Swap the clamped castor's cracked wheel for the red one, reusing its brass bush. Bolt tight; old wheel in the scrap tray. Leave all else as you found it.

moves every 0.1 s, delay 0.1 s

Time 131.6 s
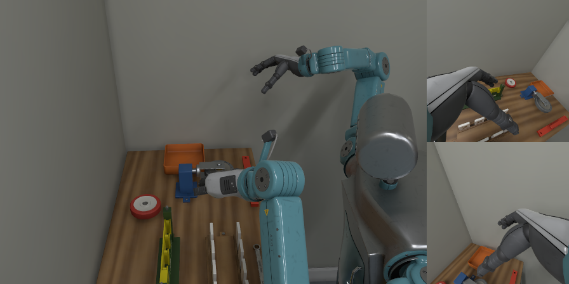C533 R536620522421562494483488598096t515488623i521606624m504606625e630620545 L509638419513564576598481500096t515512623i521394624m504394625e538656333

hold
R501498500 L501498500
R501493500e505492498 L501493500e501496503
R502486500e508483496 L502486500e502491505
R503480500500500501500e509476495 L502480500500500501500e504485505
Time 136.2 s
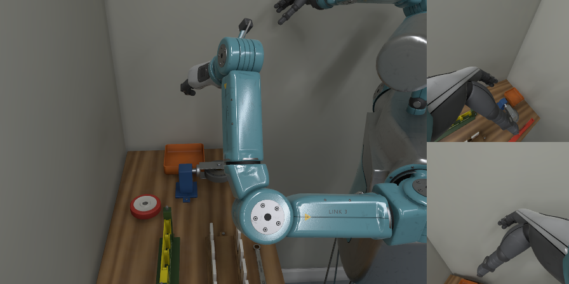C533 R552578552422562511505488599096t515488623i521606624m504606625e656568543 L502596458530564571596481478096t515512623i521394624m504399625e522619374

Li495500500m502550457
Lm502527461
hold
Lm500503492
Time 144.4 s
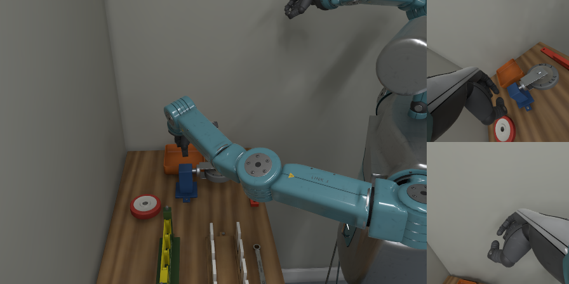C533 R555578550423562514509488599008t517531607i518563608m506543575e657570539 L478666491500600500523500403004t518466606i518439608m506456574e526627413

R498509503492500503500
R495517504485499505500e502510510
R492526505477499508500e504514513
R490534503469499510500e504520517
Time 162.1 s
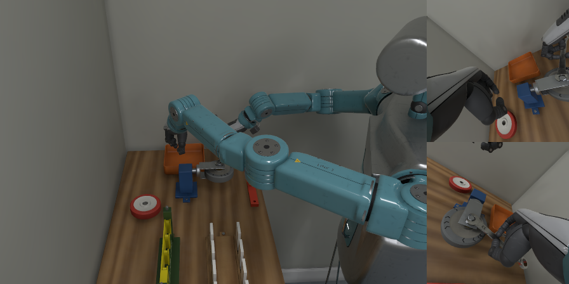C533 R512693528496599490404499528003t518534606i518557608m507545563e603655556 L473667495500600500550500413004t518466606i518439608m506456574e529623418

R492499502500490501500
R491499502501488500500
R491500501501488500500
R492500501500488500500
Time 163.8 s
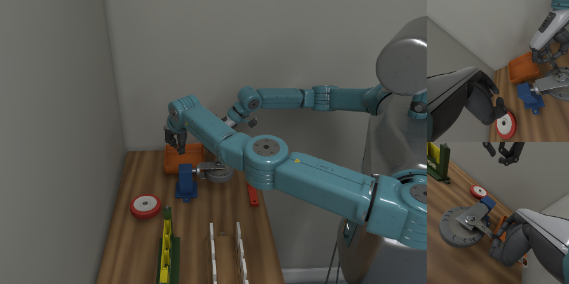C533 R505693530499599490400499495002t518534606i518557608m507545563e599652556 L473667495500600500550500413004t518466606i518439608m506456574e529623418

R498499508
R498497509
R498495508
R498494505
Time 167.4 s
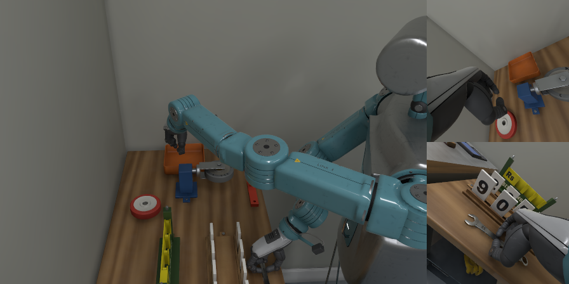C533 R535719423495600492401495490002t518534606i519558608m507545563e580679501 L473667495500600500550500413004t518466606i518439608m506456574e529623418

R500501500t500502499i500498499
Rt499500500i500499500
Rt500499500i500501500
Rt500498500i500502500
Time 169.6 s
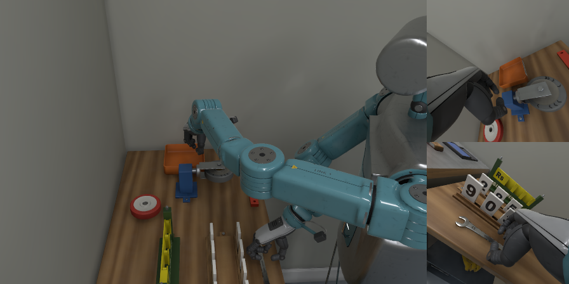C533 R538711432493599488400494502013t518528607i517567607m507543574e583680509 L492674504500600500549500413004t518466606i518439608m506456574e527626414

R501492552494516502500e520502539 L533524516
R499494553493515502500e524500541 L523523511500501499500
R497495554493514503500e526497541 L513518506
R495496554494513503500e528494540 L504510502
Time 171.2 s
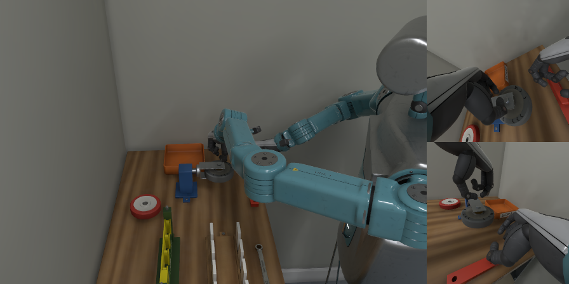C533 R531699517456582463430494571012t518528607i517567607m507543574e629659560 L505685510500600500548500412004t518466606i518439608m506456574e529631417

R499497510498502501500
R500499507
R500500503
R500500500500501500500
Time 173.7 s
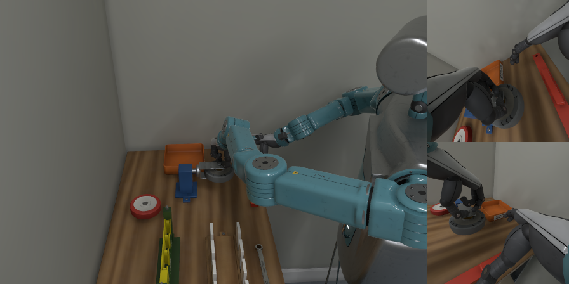C533 R530698521454580462432495573096t515464607i521630607m504630608e631657561 L508692511500600500548500412004t518466606i518439608m506456574e530635419

hold
L500501500
hold
L500501500
L500501500
hold
L500501500
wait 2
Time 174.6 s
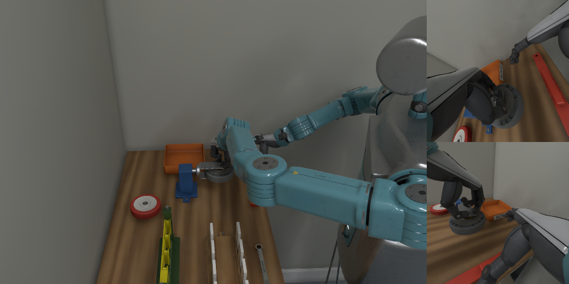C533 R530698521454580462432495573096t515464607i521630607m504630608e631657561 L508692511500600500548500412004t518466606i518439608m506456574e530635419

L502500498500500501500
L502500495
L497500494
L492500494
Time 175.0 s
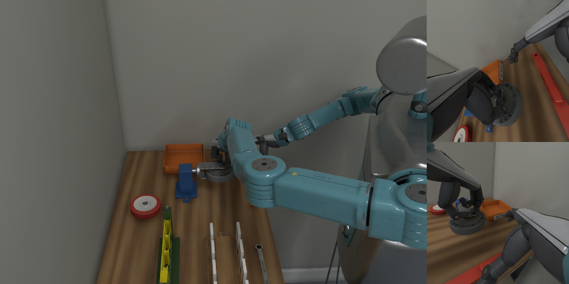C533 R530698521454580462432495573096t515464607i521630607m504630608e631657561 L508692510499600500548500412004t518466606i518439608m506456574e529635417

L493500496
hold
hold
hold
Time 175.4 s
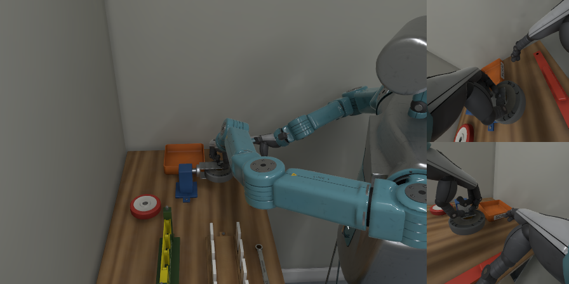C533 R530698521454580462432495573096t515464607i521630607m504630608e631657561 L506692509500600500548500412005t518466606i518437608m506456574e529635416

L494501495i501503499
L489501493
L488501498
L493500506i500503499
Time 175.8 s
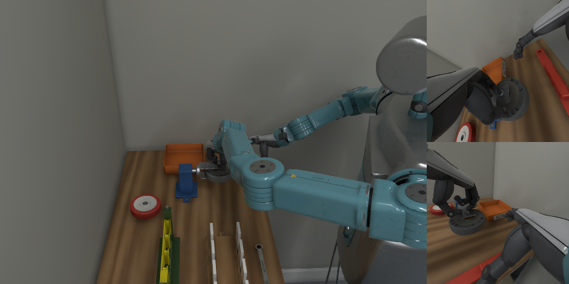C533 R530698521454580462432495573096t515464607i521630607m504630608e631657561 L503692508499600500548500412004t518467606i519440608m506457574e529635416

L507499512
L518500512i499500500
L518500505i500499500
L510500497
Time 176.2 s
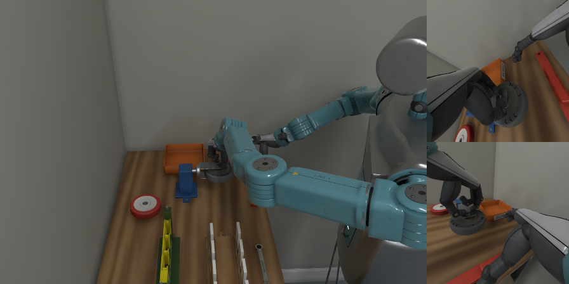C533 R530698521454580462432495573096t515464607i521630607m504630608e631657561 L508692511500600500548500412004t517467607i518440607m506457574e531635419

L494500489
L483500487
L481500494
L489500503
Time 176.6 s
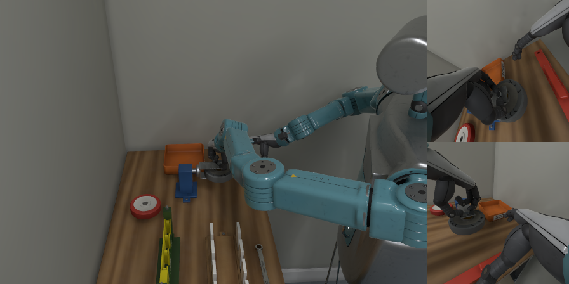C533 R530698521454580462432495573096t515464607i521630607m504630608e631657561 L503692508499600500548500412004t518467607i518439608m506457574e529636416

L506500512
L518500513e505497509
L518500505e499496500
L510500497
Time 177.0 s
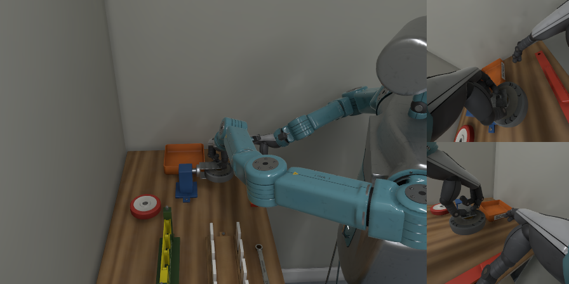C533 R531698521454580462432495573096t515464607i521630607m504630608e630657561 L508692511500600500548500412005t517467607i518439607m506457574e530635419

L493501489
L483500487
L482500494
L490500504
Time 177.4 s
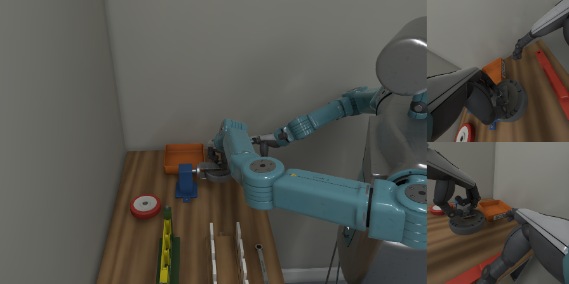C533 R530698521454580462432495573096t515464607i521630607m504630608e631657561 L503692508499600500548500412004t518467607i518439608m506457574e529635416

L506500512
L517500512
L518500505
L511500497
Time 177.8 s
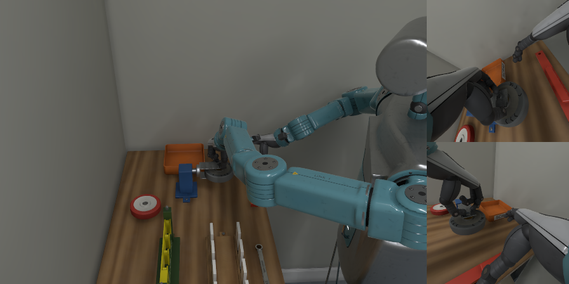C533 R530698521454580462432495573096t515464607i521630607m504630608e630657561 L508692511500600500548500412005t517467607i518439607m506457574e530635419

L494501489
L483500487
L481500494
L490501504
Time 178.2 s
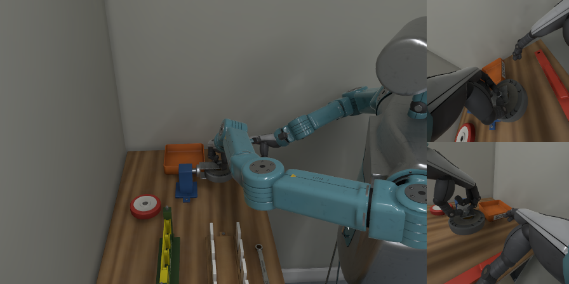C533 R530698521454580462432495573096t515464607i521630607m504630608e631657561 L503692508499600500548500412004t518467607i518439608m506457574e529635416

L507500512e507497512
L517500512
L517500504
L510501496
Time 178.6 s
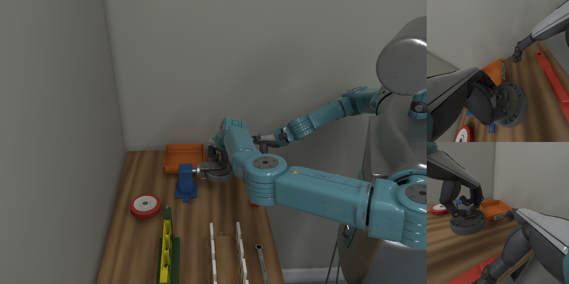C533 R531698521454580462432495573096t515464607i521630607m504630608e631657561 L508692511500600500548500412005t517467607i518439607m506457574e530635418

L493500489500500500500e494507488
L483499488
L481500494
L489501504
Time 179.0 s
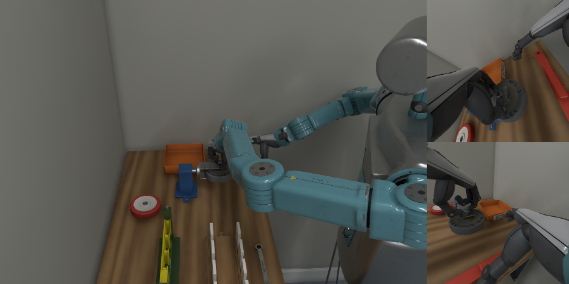C533 R530698521454580462432495573096t515464607i521630607m504630608e631657561 L503692508500600500548500412004t518467607i518438608m506457574e529637415

L506500512
L518500512
L518500504
L511500497
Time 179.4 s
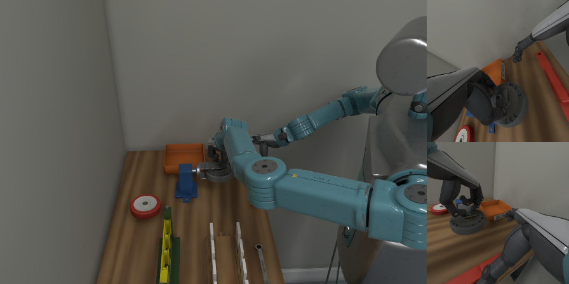C533 R530698521454580462432495573096t515464607i521630607m504630608e631657561 L508692511500600500548501412005t517467607i518439607m506457574e530637418

L493501489
L482500488
L482500495
L491500504
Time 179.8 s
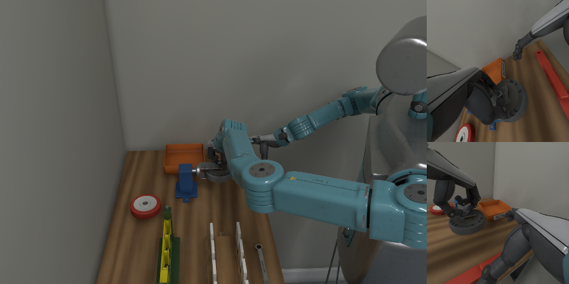C533 R530698521454580462432495573096t515464607i521630607m504630608e631657561 L503692508500600500548500412004t518467607i518439608m506457574e529637416

L507500512
L517500512
L517500504
L511500497
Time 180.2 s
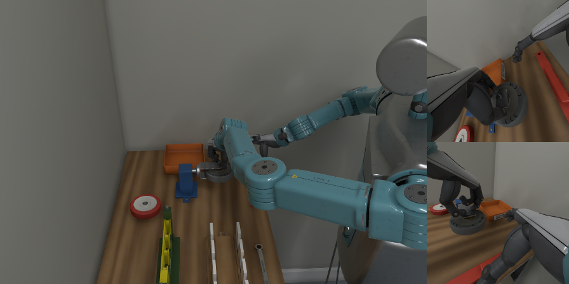C533 R530698521454580462432495573096t515464607i521630607m504630608e631657561 L508692511500600500548500412005t517467607i518439607m506457574e531637418

L494500489
L483500488
L482500495
L490500504
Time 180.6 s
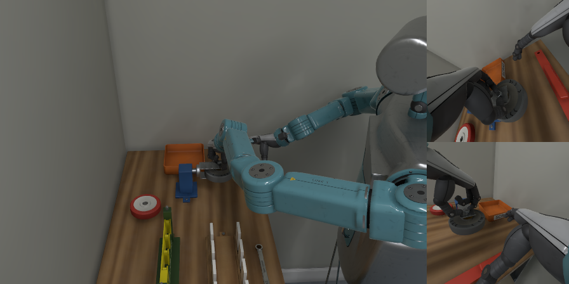C533 R530698521454580462432495573096t515464607i521630607m504630608e631657561 L503692508500600500548500412004t518467607i518439608m506457574e529637415

L506500512e506496512
L517500512
L517499504
L511499497
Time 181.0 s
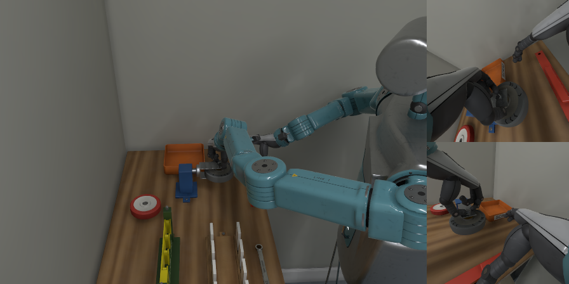C533 R530698521454580462432495573096t515464607i521630607m504630608e630657561 L508692511500600500548500412005t517467607i518439607m506457574e530636418

L494501489
L483500488
L482500495
L488501503
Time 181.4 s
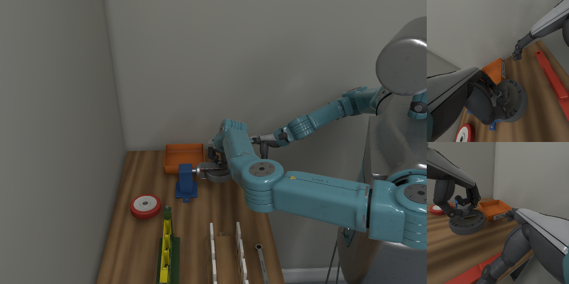C533 R530698521454580462432495573096t515464607i521630607m504630608e631657561 L503692508499600500548500412004t518467607i518439608m506457574e529637415

L497500506
hold
hold
hold
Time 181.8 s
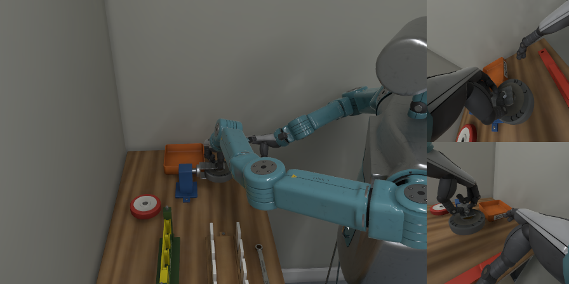C533 R530698521454580462432495573096t515464607i521630607m504630608e631657561 L502692509500600500548500412004t518467607i518439607m506457574e530637417

L510500506
L519500510
L518500504
L511500497
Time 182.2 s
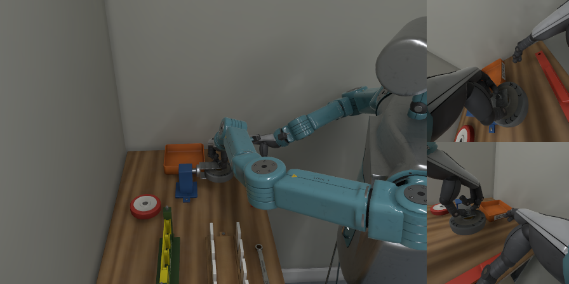C533 R530698521454580462432495573096t515464607i521630607m504630608e630657561 L508692511499600500548501412005t517467607i518439607m506457574e530637418

L494501489
L483500488
L482500496
L489501504
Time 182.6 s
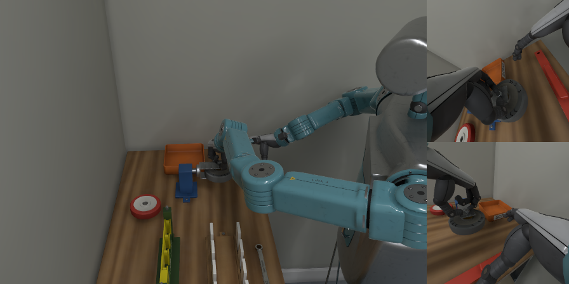C533 R530698521454580462432495573096t515464607i521630607m504630608e631657561 L503692508500600500548500412004t518467607i518439608m506457574e529637416

L506500511
L518500512
L518500504e499495500
L511499497e495496493
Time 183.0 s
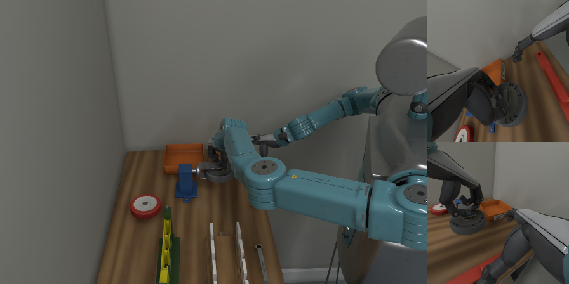C533 R530698521454580462432495573096t515464607i521630607m504630608e630657561 L508692511500600500548500412005t517467607i518439607m506457574e530636418

L493500489e494500489
L483500488e495501491
L483500495e500499500
L490501504
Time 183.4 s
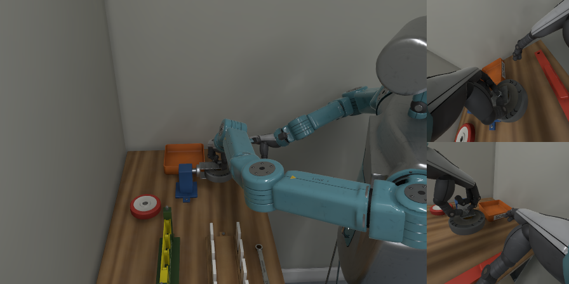C533 R530698521454580462432495573096t515464607i521630607m504630608e631657561 L503692508500600500548500412004t518467607i518439608m506457574e529636416

L506500512
L517500512
L517499504
L511499497
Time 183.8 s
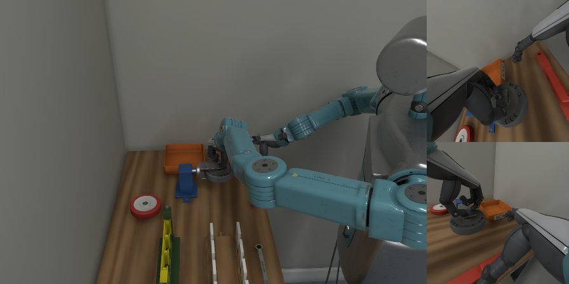C533 R530698521454580462432495573096t515464607i521630607m504630608e631657561 L508692511500600500548500412005t517467607i518439607m506457574e530636418

L494500489
L483500488
L482501495
L490501504
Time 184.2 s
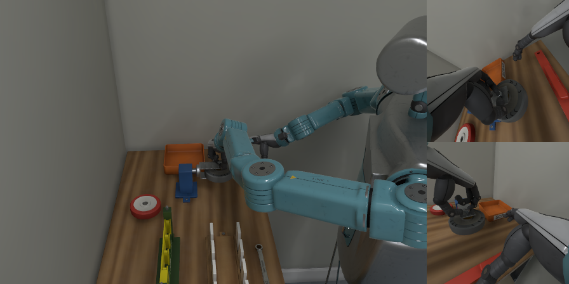C533 R530698521454580462432495573096t515464607i521630607m504630608e631657561 L503692508499600500548500412004t518467607i518439608m506457574e529636416

L507500512
L517500512
L517500504
L511500497
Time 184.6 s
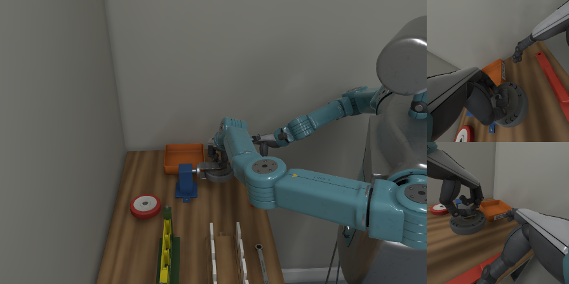C533 R530698521454580462432495573096t515464607i521630607m504630608e631657561 L508692511500600500548500412005t517467607i518439607m506457574e531637418

L494500489
L483500488e494497491
L482500495
L489501504
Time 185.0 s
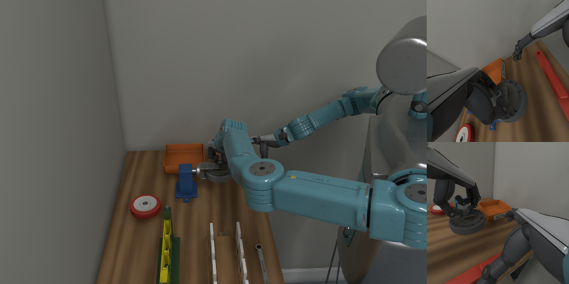C533 R530698521454580462432495573096t515464607i521630607m504630608e631657561 L503692508500600500548500412004t518467607i518439608m506457574e529636416

L506500512
L518499512
L518499504
L510500496
